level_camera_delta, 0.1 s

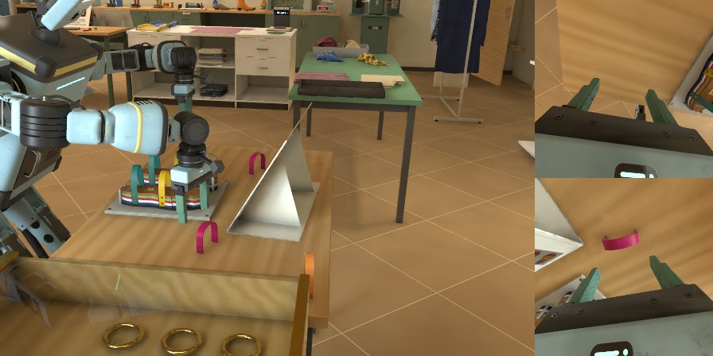R -170 544 1202, 1 100 0, -43 1 -90, 87. L -278 478 1854, 1 100 -1, -10 -1 -99, 81. Base. Camera 636, 1 35 93, 100 -2 0

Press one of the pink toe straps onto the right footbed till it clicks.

R514520492500498500500 L500500500 B500500500
